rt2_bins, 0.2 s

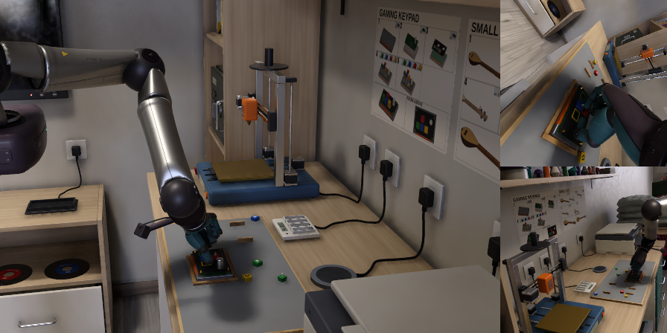R 489 0 822, 41 0 -91, 1 100 0, 11, tips 18 29 106, 18 65 106, 6 44 72, -10 40 64, -22 39 56. Base. Camera 312 -1215 1441, 21 93 -31, 98 -22 0

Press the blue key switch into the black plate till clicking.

0 127 128 127 128 128 128 225 128 128 128 128 128 128 128 128 128 128 128 129 129 128 129 128 128 128
